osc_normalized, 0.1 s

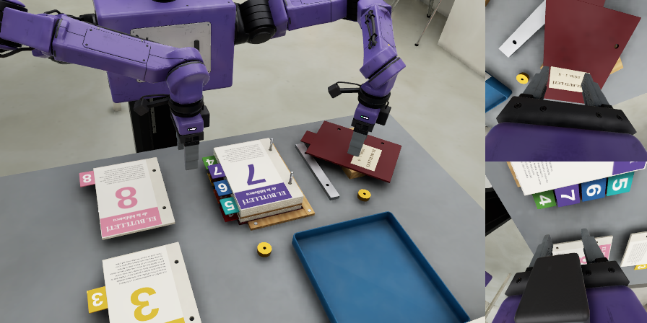R 410 -35 103, -1 -1 -100, 100 0 -1, 58. L 451 387 75, -1 0 -100, -71 71 0, 64. Base. Camera 1090 -183 726, -68 28 -68, 33 94 6

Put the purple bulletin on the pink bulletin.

[0.020, 0.068, -0.026, 0.000, 0.000, 0.000, -0.24, 0.000, 0.000, 0.000, 0.000, 0.000, 0.000, -0.37, 0.000, 0.000, 0.000]
